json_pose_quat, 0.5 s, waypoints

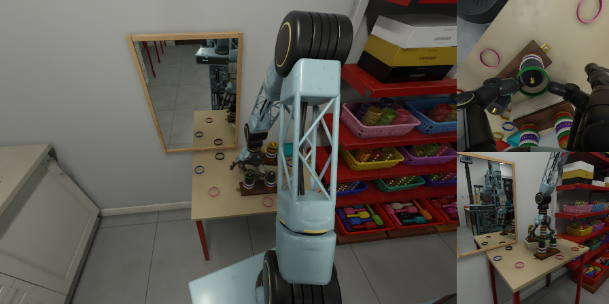R 592 -152 146, 0 1 -100, 86 51 1, 48, tips 0 -37 160, 30 96 176, 0 34 161, -30 104 173. Base. Camera 17 175 955, 66 -24 -71, -34 -94 0
{"arm": {"position": [0.592, -0.152, 0.146], "rotation": [0.002, -0.496, -0.868, -0.006], "gripper": 0.048, "thumb": [0.000, -0.037, 0.160], "index": [0.030, 0.096, 0.176], "middle": [0.000, 0.034, 0.161], "ring": [-0.030, 0.104, 0.173]}, "base": [0.000, 0.000, 0.000]}

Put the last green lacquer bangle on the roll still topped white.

{"arm": {"position": [0.591, -0.151, 0.100], "rotation": [0.001, -0.497, -0.868, -0.006], "gripper": 0.033, "thumb": [0.000, -0.029, 0.157], "index": [0.030, 0.095, 0.175], "middle": [0.000, 0.022, 0.157], "ring": [-0.030, 0.107, 0.171]}}
